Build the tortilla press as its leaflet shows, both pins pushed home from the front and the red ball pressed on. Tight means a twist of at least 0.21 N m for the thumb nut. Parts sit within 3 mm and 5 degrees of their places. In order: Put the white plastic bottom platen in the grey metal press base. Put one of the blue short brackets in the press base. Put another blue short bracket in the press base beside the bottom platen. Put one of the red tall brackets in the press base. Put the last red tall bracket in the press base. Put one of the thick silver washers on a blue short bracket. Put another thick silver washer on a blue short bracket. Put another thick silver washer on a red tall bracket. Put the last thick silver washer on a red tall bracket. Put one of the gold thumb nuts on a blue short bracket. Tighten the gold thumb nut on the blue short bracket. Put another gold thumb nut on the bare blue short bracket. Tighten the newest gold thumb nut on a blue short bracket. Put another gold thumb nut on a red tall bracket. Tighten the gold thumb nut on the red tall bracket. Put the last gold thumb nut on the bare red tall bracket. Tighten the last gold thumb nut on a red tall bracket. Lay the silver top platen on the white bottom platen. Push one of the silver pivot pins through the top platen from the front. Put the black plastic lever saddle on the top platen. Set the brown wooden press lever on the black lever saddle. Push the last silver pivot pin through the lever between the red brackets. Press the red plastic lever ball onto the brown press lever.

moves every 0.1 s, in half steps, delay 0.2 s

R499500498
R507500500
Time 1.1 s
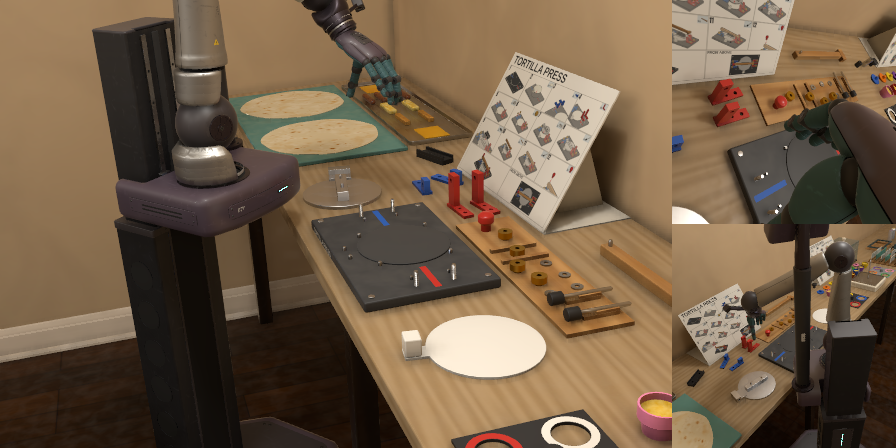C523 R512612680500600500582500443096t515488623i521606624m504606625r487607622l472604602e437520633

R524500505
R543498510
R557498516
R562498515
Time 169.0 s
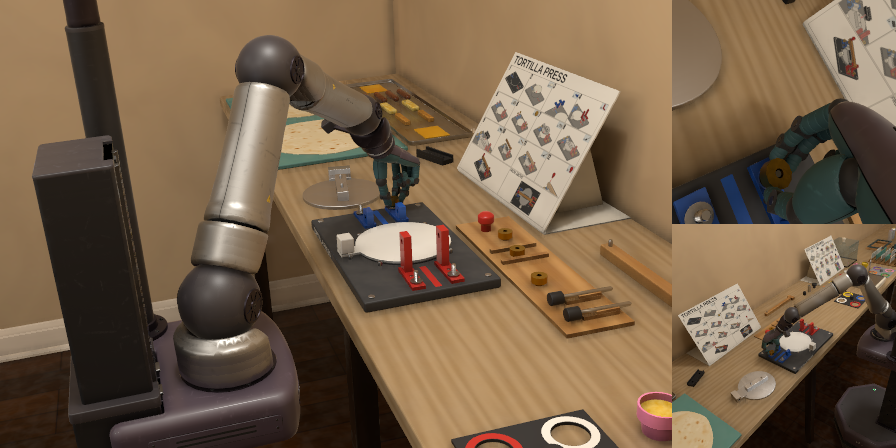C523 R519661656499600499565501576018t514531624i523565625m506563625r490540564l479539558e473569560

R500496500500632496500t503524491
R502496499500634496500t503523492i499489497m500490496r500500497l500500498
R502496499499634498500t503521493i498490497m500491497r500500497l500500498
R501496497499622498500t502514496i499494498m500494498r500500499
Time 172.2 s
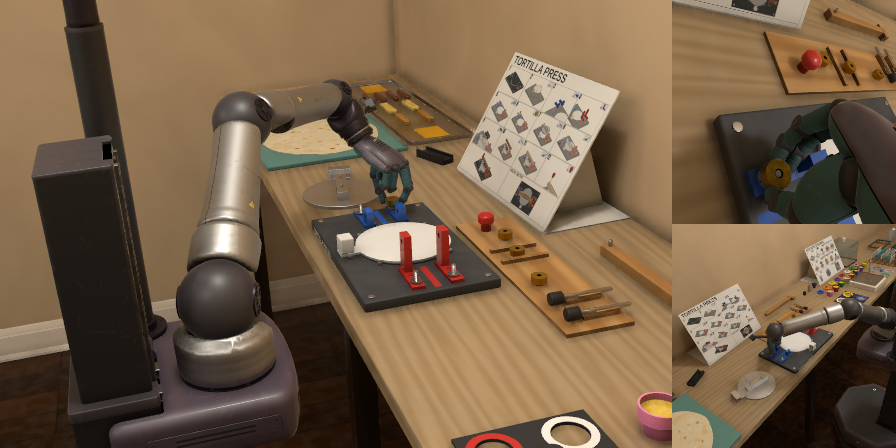C523 R518661656500600500587500451019t514530624i524565625m507563625r490541557l478541552e456596587

R503496498500504500500t502510498i500496499m500496499r500501500
R503496498500508500500t500501500i500499500m500499500r500499500l500500501
R503496498500492500500t500499500i500502500m500502500
R503496498500450500500t500497500i500504500m500504500
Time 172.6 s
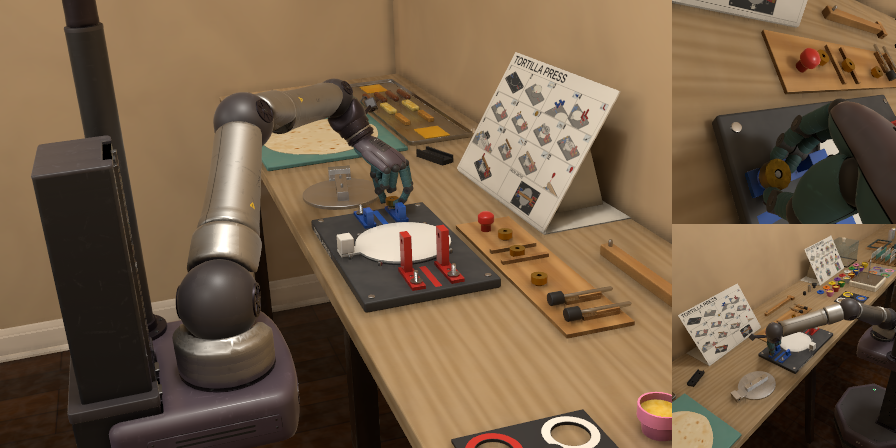C523 R518660656500600500586500449020t514529624i524565625m507563625r490542556l478542551e457596587

R502496496500408500500t501497499i500505500m500505500
R501498495500380500500i500501500
R497498495500370500500
R498500497502366499500
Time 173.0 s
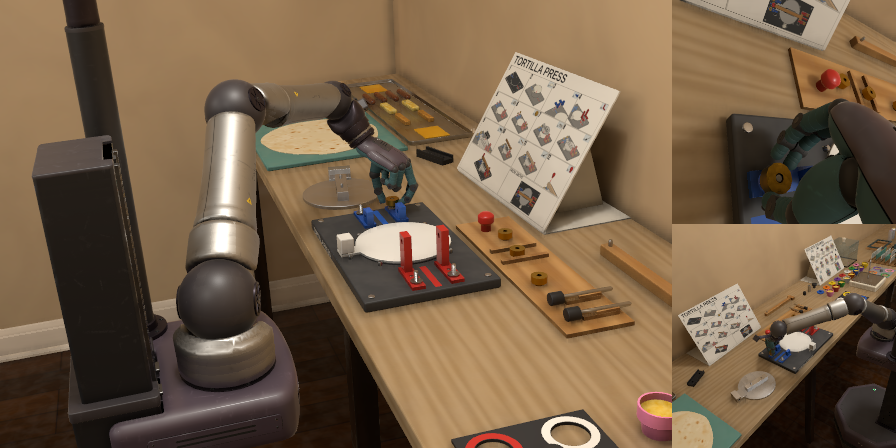C523 R519660656499600499598501478029t514525624i524569625m507568625r490541557l478542552e454590583

R496500498503368501500
R498500497503376501500t500499500i500501500r500500503l501498502
R498496497503386501500t500503501i500497501m500496501r500500509l501497508
R501494497502414499500
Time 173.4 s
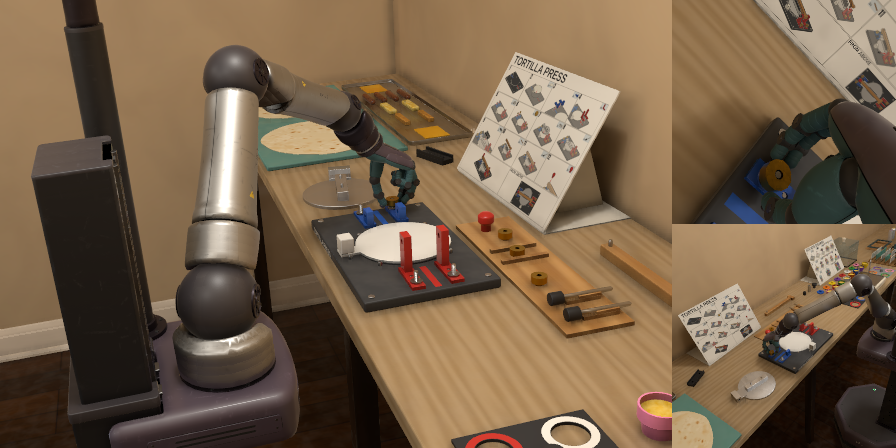C523 R519661656499600499585502553029t515524624i523568625m507569625r490541557l478542552e459574569

R502492499503444498500i500496500m500495500r500500506
Rt500505500i500500499m500496499
R496496498503500501500t501506498i500495498m500496498
R498500497501536502500t502514496i499491498m499493497r500500497l500500498
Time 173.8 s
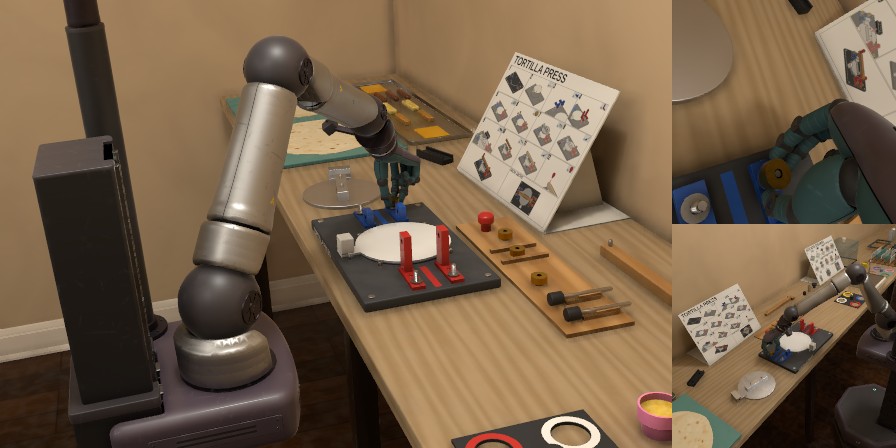C523 R519660656500600499550501587023t515527625i524566626m507565626r490540566l479539559e476569558

R498500497499572503500t502519494i499488498m499490496l501500497
R497498499498602501500t502521493i498488497m499489495r500500497
R499498498499620498500t503523492i498487496m500488495r500500497l501501497
R499496498500630496500t504523492r500500497
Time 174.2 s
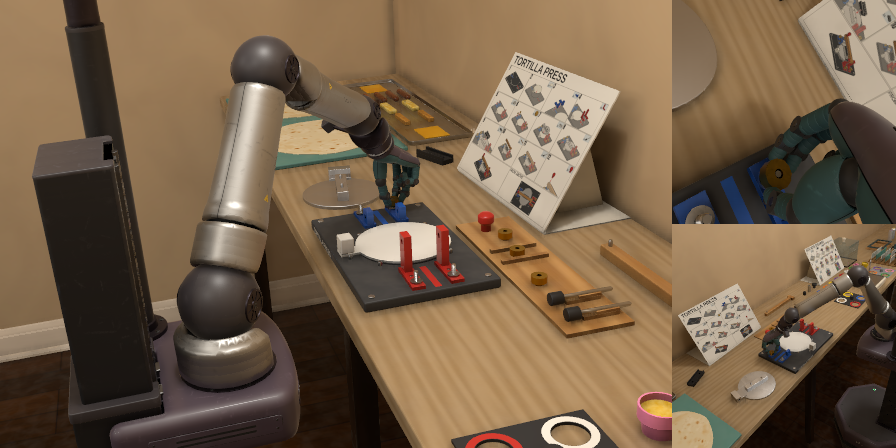C523 R519661656499600499568501573019t514530624i524564626m506563625r490540563l479539557e471569560

R499496498500634496500m500489496r500500497l500500498
R499496498499634498500t504521493i498489497m499491497r500500497l500500498
R499496498499634498500t504519494i498491497m499492497l500500498
R499498498499612498500t502510497i499496498m500496498r500500499l500500499
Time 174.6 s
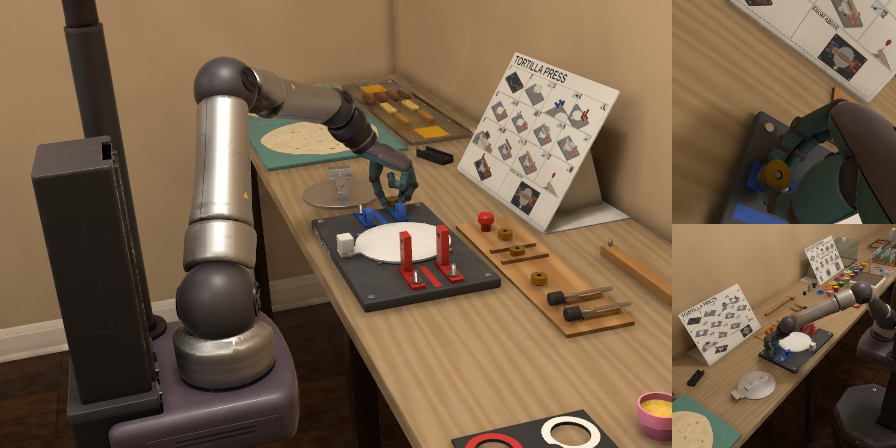C523 R519661656499600500600501497018t514529624i524563625m507562625r490540560l479539554e452583578

R501498497499574498500t500501500i501500500m501500500r500500502l500500501
R501496497499514498500t500498500i501502500m501502500r500500502
R501496497500452500500t501497500i500504500m500504500
R501496497500404500500t502496500i500506500m500507500r500500502l500500502
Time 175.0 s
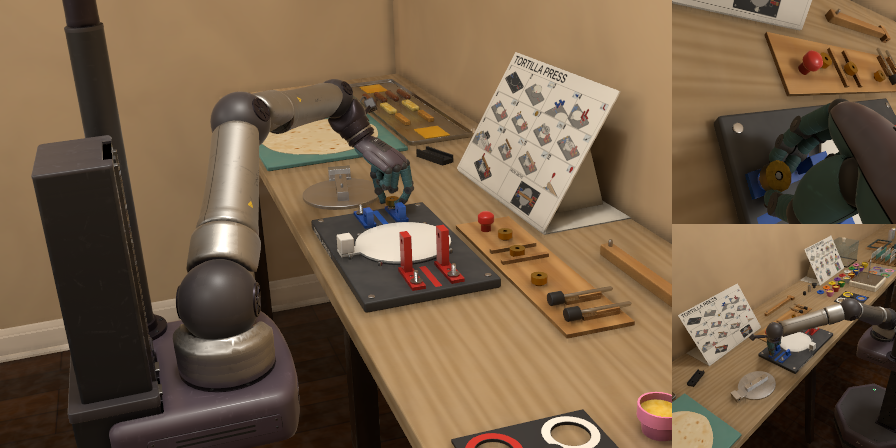C523 R519661656500600500586500450021t512527624i524564625m507563625r491540560l479540554e456596587

R498498497500380500500t503497500r500500503
R498498497500370500500t502499500i500502500r499501503
R496500498500368500500t501500500r499501503l500500502
R498500497503370501500m499500500r500500502
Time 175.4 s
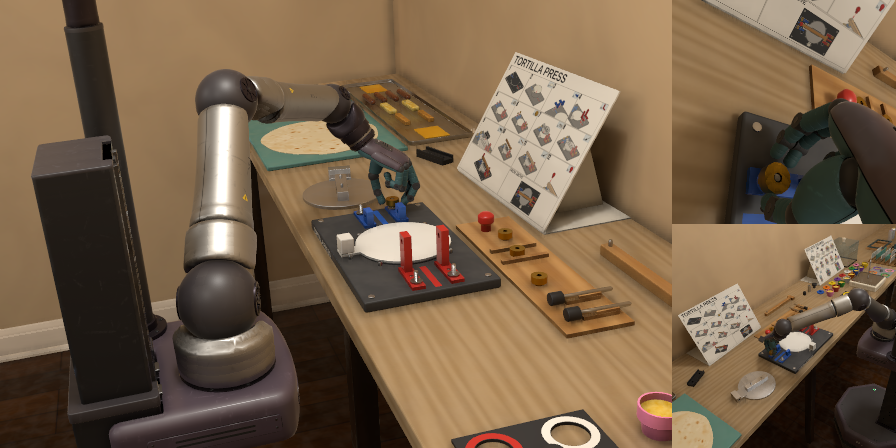C523 R519660656499600499600501500031t515523624i524570625m507570625r491540562l479540556e452585580

R498498497503376501500r500500502l500500502
R501496497503388501500t500505500i500496500m500495500l501499502
R501492497503416498500r500500501
R502492499504450500500i500496500m500495500
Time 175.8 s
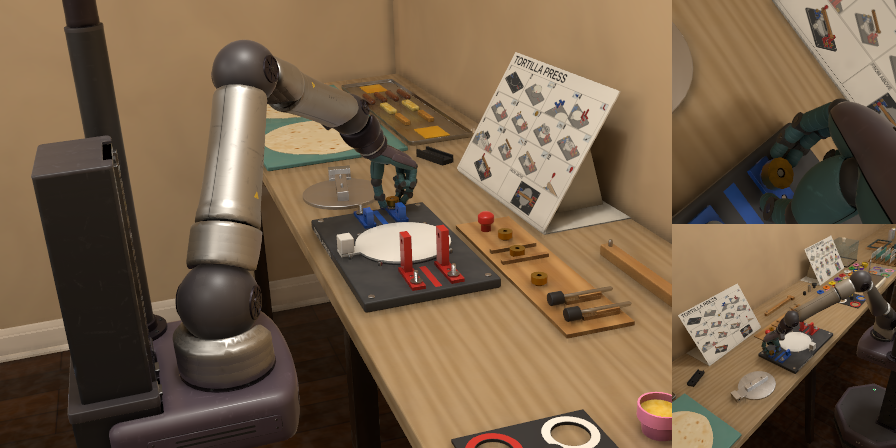C523 R518661656499600498572502569031t515524624i524569625m506570625r490540565l478539558e463571565

R499494498503480501500t500504500i499496500m500496500
R499498498501506502500t500508498i499496499m499496498
R498500497498544501500t502523492i498490497m499489495r500500497l500501498
R498500497498578501500t504533486i498485495m499485493l501500497
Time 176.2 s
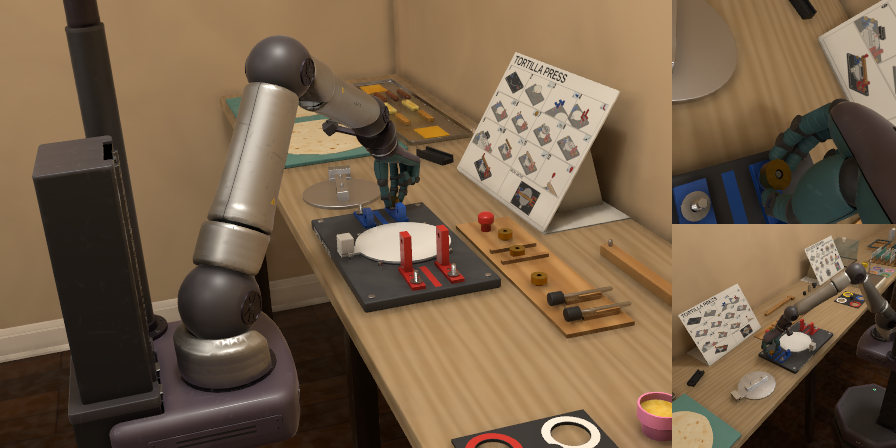C523 R519660656500600500549500587022t515528625i524566625m506565626r490540566l479539559e476569557

R499498498499606498500t504530488r500500497l501500497
R500496500501622497500i498484495m500485494r500500497l501500498
R500496500500630496500t503527489i498485495m500487494r500500497l500500498
R500496500500634496500t503525490i498487496m500489495r500500497l500500498
